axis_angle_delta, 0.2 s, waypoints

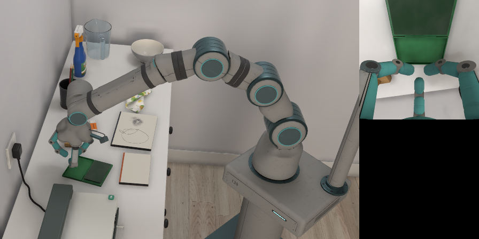R 488 -508 39, 7 -14 -99, 100 2 7, 23, tips 0 -22 161, 18 11 161, -18 11 161. Camera 1223 637 1289, -58 -53 -62, -72 69 9

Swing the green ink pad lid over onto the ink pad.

position: 0.3 0.0 -3.0; rotation: -0.77 -0.44 0.47 0.1; gripper: 2.3; thumb: 0.0 0.0 0.0; index: 0.0 0.1 0.0; middle: 0.0 0.0 0.0
